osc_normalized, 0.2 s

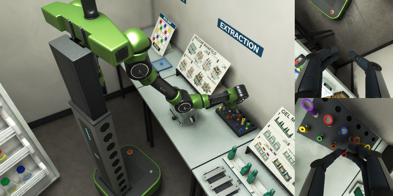R 583 -496 891, 23 -17 -96, 33 -91 24, 10, tips 0 -13 146, 12 19 146, -12 11 148. L 202 481 946, 7 -12 -99, -50 86 -14, 22, tips 0 20 146, 12 -19 146, -12 -18 146. Base. Camera -482 -950 2148, 45 54 -71, 72 -69 -7

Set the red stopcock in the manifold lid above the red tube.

[0.038, 0.201, 0.119, 0.012, -0.007, -0.217, 1.00, 0.000, 0.000, 0.000, 0.000, 0.000, 0.000, 0.000, -0.007, -0.005, 0.000, 0.000, 0.000, 0.000, 0.000, 0.000, 0.65, 0.000, 0.000, 0.000, 0.000, 0.000, 0.000, 0.000, 0.000, 0.000, 0.000, 0.000, 0.000]
